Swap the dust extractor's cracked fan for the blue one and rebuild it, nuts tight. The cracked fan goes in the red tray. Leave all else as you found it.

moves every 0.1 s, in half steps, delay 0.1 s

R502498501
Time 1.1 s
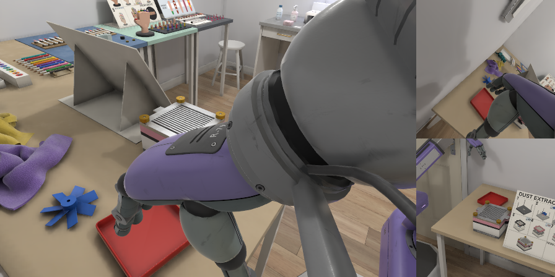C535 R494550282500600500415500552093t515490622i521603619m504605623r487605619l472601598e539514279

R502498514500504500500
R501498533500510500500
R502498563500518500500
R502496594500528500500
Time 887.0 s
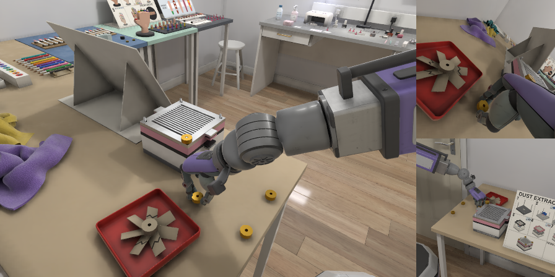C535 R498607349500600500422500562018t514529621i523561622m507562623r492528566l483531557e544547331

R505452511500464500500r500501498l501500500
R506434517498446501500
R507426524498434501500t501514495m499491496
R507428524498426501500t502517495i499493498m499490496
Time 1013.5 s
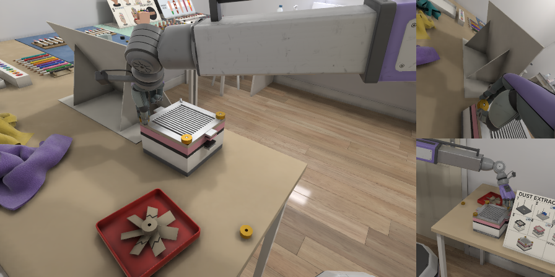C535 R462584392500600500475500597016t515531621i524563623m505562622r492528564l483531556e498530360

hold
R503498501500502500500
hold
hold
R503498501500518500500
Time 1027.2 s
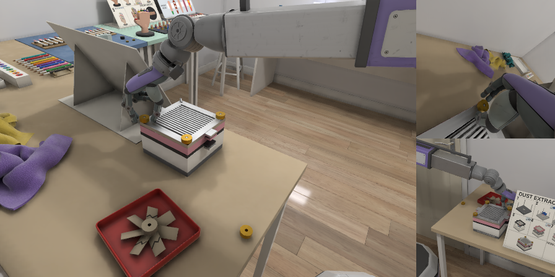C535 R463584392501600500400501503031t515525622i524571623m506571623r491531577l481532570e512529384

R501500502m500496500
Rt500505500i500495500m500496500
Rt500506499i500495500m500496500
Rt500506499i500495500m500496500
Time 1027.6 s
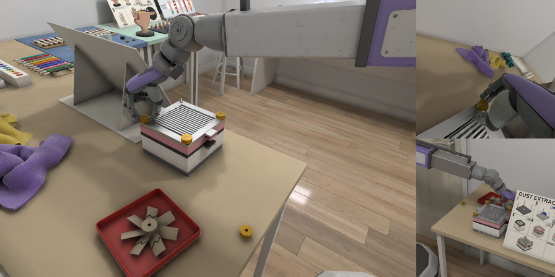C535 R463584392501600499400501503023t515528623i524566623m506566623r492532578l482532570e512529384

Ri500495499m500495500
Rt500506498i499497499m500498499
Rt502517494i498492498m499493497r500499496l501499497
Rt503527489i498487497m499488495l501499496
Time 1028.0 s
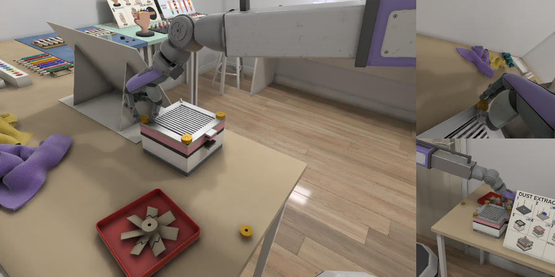C535 R463584392500600499400500503020t515530622i524564623m506564623r492532578l482532570e512529384

Rt504528488i498486496m499487494r500499496l502499496
Ri498485496m500487494r500499496l502499496
R501500502501502502500r500499496l502500496
R501500502501518502500r500499496l501499496
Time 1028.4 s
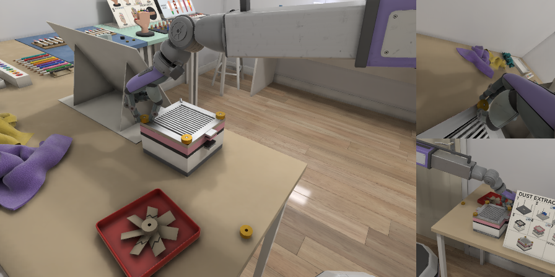C535 R463584392500600500400500503016t515531622i524562623m506563622r492530574l483531565e512529384

R501500502500536500500r500499496l501499496
R501500502500546500500r500499496l500499496
R501500502501546502500
R501500502503530501500t508527488r500499496
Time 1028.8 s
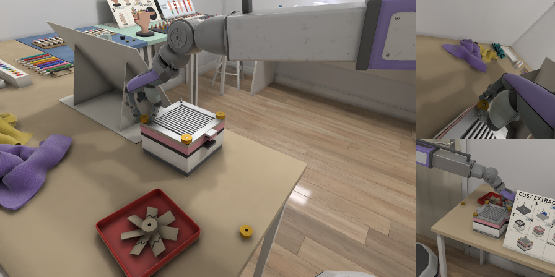C535 R463584392500600499404500528016t511532621i524562623m507564622r492529569l484530560e513529379

Rt510527488m498486494r500500496l500501499
hold
Rt512527488r500500496l501501499
R501500502500502500500
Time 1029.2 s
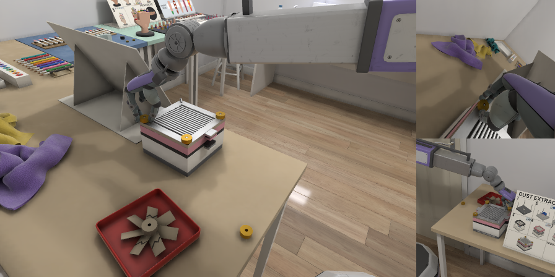C535 R463584392500600500407500537016t510532621i524562623m505564622r492529566l483531558e512529375

R501500502500514500500
R501500502501528502500t513528487i497486496
R502500503501534502500
R502500503500532500500
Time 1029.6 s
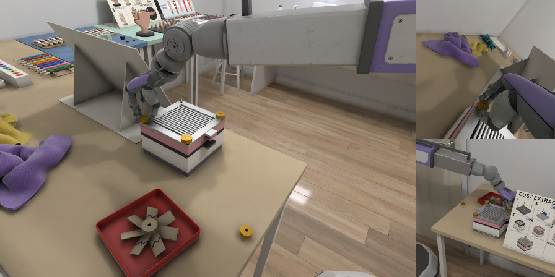C535 R463584392500600500412500548015t509532621i525561623m505564622r492529565l483531557e512529373

R501498502500520500500t516528487
Ri496484495
hold
hold
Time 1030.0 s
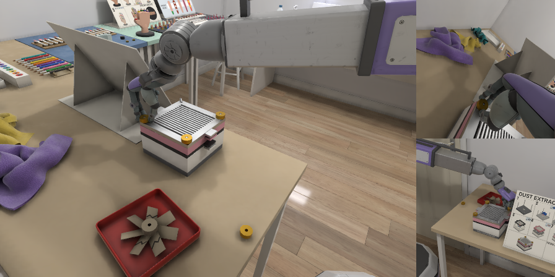C535 R463584393500600500418500557014t509533621i525562623m505562622r492529565l483531556e511529370

R500498500500516500500t517528487m501489495
R500498500500530500500
R500498500501534502500
R500500500501532502500t518528486
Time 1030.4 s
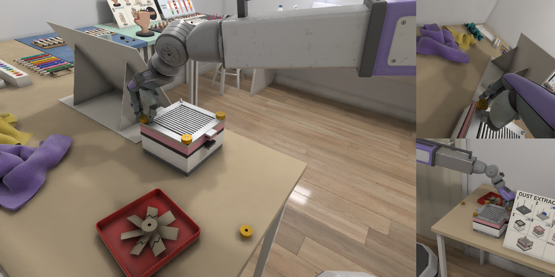C535 R463584392500600500426500567015t513532622i525562623m506563622r492529565l483531557e509529368

R501500502500522500500t512528487m499487494
hold
hold
hold
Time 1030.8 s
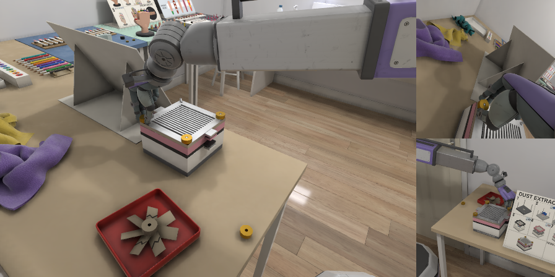C535 R463584392500600500435500576015t515532622i525561623m505564622r492529565l483531556e507529365

R502498503500498500500t506515495i498492498m500493497r500500499
R502496503500494500500t499500500i500501500m501500500r500500499
R502496503500494500500t500499500m500501500r499500500
R502496503501496502500i500501500r499500500
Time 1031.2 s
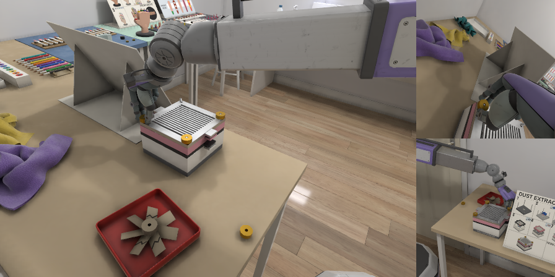C535 R462584392500600500432500574018t514531622i525562623m506565623r492529565l484531557e507529366

R501496502501496502500t501500500i500501500m500501500r500500499
R503494501500496500500t501500499r500500499
R503484501500496500500t501496499i500505500m500505500r501500500l500500501
R506474499500496500500t501492499i500509500m500509500r500500503l499500502
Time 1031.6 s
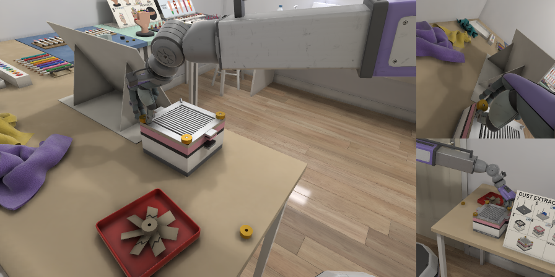C535 R462583393500600500430500572021t515529622i525564623m506566623r492529565l484531557e508529367

R520468483500484500500t500491500i499510500m500509500r499502506l499500508
R536466464500466500500t500495500i499506500m501505500r499502508l500499508
R560474440500444500500m501501500r499501504l500501509
R577486423498428501500r500501503l500501506
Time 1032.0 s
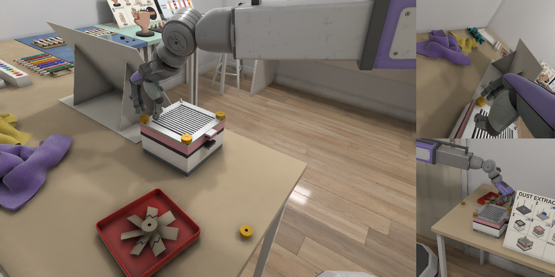C535 R467577387500600500419500558039t515521621i524574623m506575623r492530572l483530564e513524365

R588494413498420501500i499500500r500501503l500502505
R589498412498416501500t500500501r500501503
R589510412497416499500
R587520412497416499500r500500502l500501502
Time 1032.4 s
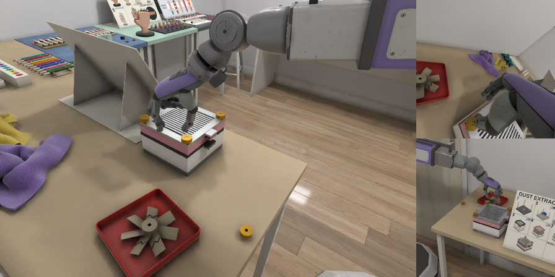C535 R485576369500600501400500503039t515520622i524574623m507574623r492531577l482532569e534522362

R584532416497418499500
R583542417497420499500
R584548416496420498500
R583548417496420498500
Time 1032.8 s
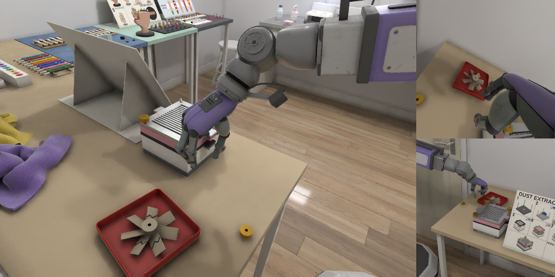C535 R503584351499600501415500447039t515521622i523574623m507574623r492531578l482532570e546527359

R579548419497422499500
R577548423499426498500
R563544438498440497500
R545538458498458497500
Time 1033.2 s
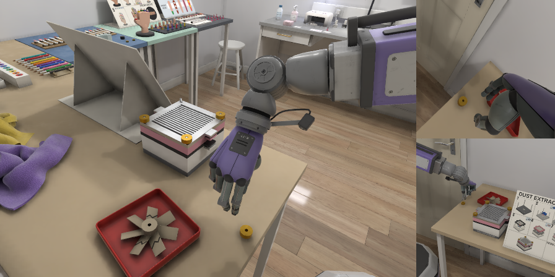C535 R519594334499600501455501411039t515521622i523574623m507574623r492531578l482532570e551535352

R524528478499478498500
R509516492499492498500
hold
hold
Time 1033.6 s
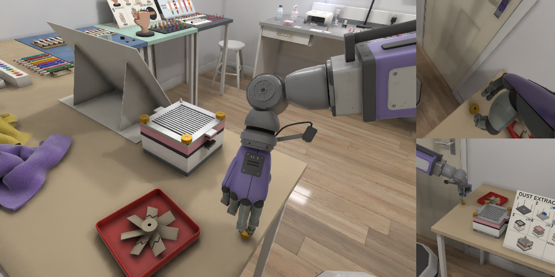C535 R523599329500600501468500405039t515521622i523574623m507574623r492531578l482532570e551540349

hold
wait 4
R502510499
R502524499
R501538497
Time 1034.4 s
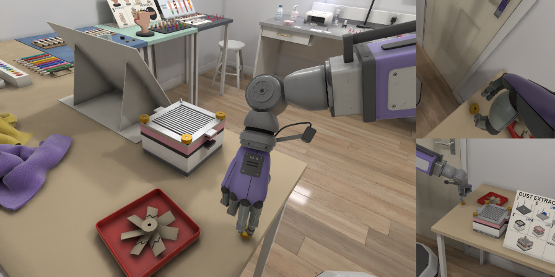C535 R523600329500600500468500405039t515521622i523574623m507574623r492531578l482532570e550541349

R501542497
R502534499
R503520501
hold
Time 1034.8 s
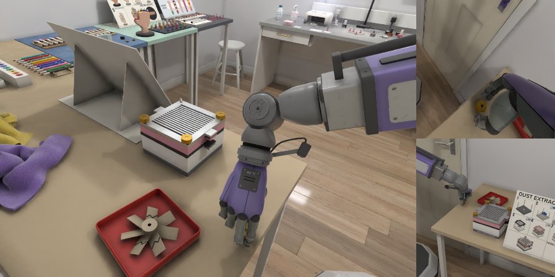C535 R523609329500600500468500405039t515521622i523574623m507574623r492531578l482532570e550548349

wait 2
Rt500504500i500497500m500497500
Rt500505500i500496500m500496500
Ri500496500m500496500
Rt500506500i500496500m500496500
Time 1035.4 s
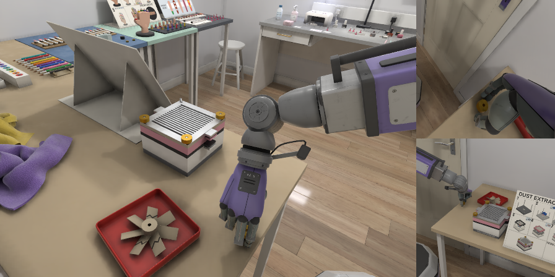C535 R523609329500600501468501405035t515522622i523571623m507572623r492531578l482532570e550548349

Ri500496500m500496500
Rt500506499i500496500m500496500
Rt500506499i500496500m500496500
Rt500506500i500496500m500496501
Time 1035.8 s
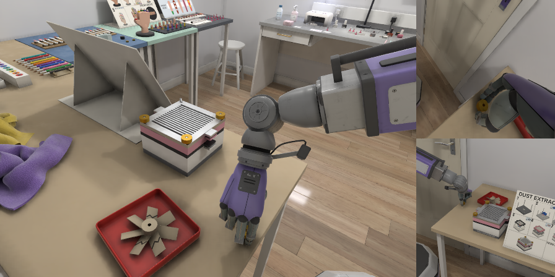C535 R523609329500600501468501405026t515526622i523567623m507567623r492531578l482532570e550548349

Ri500496500m500496500
Rt500499500
Rt501508497i500496499m500496498r500500498l501500499
Rt501516494i499493498m499493497r500499496l501499496
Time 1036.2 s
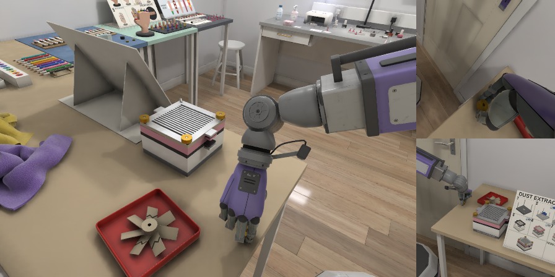C535 R523609329500600501468501405021t515528623i524564623m507564623r492531578l482532570e550548349

Rt502523492i498491498m499491496
Ri498491498r500499496l502499496
R501498502i499489497m500490496r500499496l502500496
R500494500i499489497r500499496l501500496
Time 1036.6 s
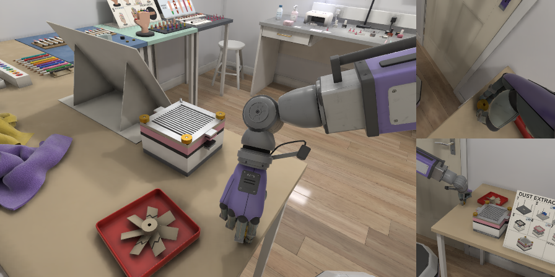C535 R523609329500600500468500405018t515531622i523563623m506563623r492531575l483531566e550549349

R500490500r500499496l501499496
R501488502r500499496l500499496
R501488502t502514495i499494498m499493497r500499496l500500496
Rr500499496l500500497
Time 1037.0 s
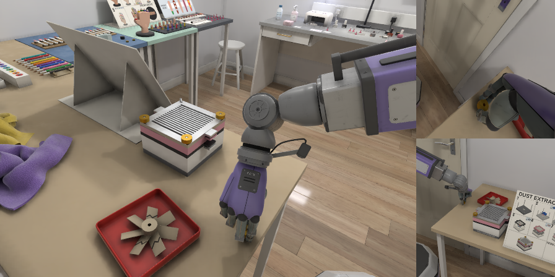C535 R523608329500600500468500405017t515530622i524562623m507563623r492529570l484531561e550547349

R503496501r500499496l500500498
Rr500500496
hold
hold
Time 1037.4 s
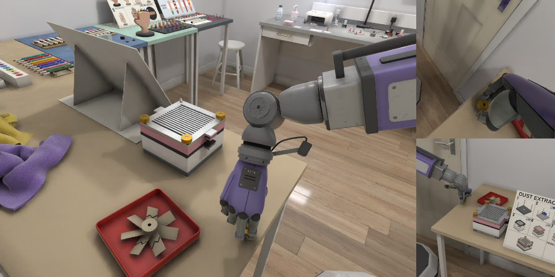C535 R523607329500600500468500405018t515530622i524563622m506563623r492528566l483531557e550547349

R498488508500504500500r500500497
R493478519500510500500
R487466536500520500500
R480458552500528500500
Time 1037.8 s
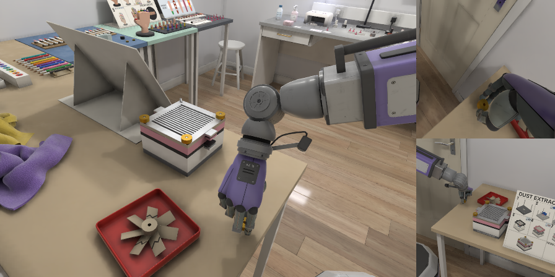C535 R522604332500600500463500407018t515530622i524563622m506563623r492528564l483531557e550545350

R474450565500536500500
R471448572500540500500t501516494i498491498m500491496
R469448573501542502500t501518493i498490498m500490496
R469446573501542502500t502520493i498489498m500489496
